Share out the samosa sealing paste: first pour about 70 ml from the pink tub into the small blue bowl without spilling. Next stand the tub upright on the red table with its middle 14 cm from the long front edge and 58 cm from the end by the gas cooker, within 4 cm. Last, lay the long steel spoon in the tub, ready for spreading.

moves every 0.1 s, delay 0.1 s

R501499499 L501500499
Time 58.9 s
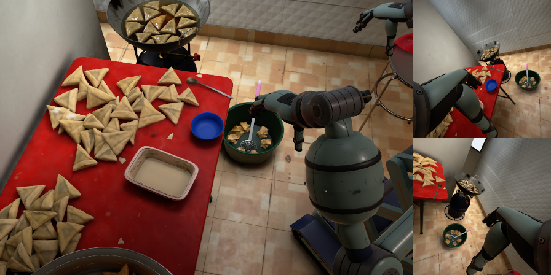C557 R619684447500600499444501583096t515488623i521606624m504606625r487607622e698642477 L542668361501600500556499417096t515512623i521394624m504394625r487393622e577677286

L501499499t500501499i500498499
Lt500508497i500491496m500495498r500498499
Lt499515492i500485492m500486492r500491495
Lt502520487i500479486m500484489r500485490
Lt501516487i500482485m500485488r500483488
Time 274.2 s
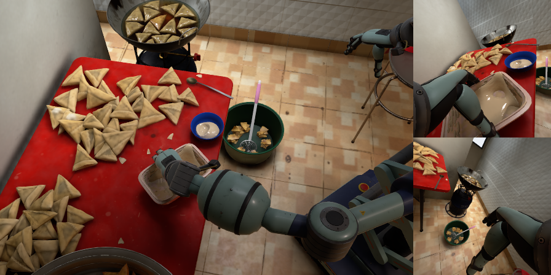C557 R619706447500600499444501583096t515488623i521606624m504606625r487607622e698664477 L481735369507599512558506419096t518519621i521390622m503396625r487395622e564682306

hold
hold
hold
L504498500
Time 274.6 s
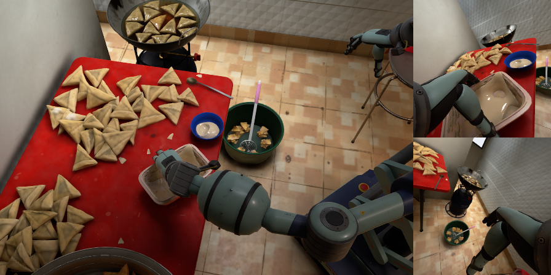C557 R619706447500600499444501583096t515488623i521606624m504606625r487607622e698664477 L481735369507599512558506419096t518519621i521390622m503396625r487395622e564682306

hold
hold
hold
hold
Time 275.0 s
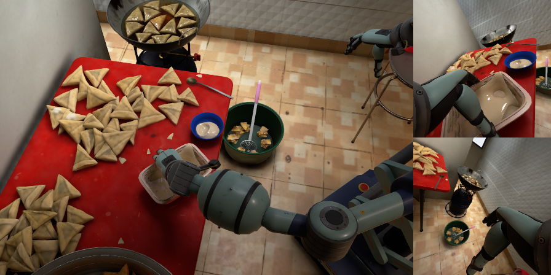C557 R619706447500600499444501583096t515488623i521606624m504606625r487607622e698664477 L481735370507599512558506419096t518519621i521390622m503396625r487395622e564682306

hold
hold
hold
hold
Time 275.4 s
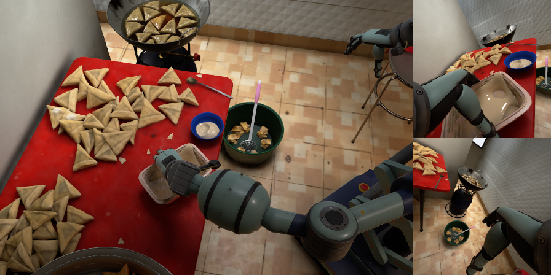C557 R619706447500600499444501583096t515488623i521606624m504606625r487607622e698664477 L481735370507599512558506419096t518519621i521390622m503396625r487395622e564682306

L503499497502499499500
L502502496504499498500
L503504496503500498500
L504503498
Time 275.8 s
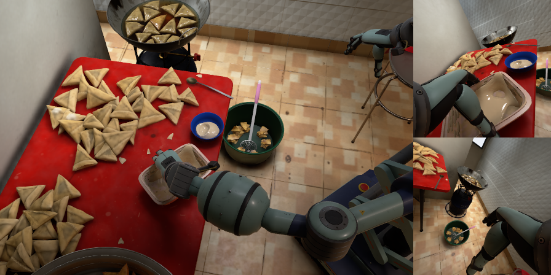C557 R619706447500600499444501583096t515488623i521606624m504606625r487607622e698664477 L481736369508599514559507419096t518519621i521390622m503396625r487395622e564682307

L504502498
L503503498
L503504498
L504503498
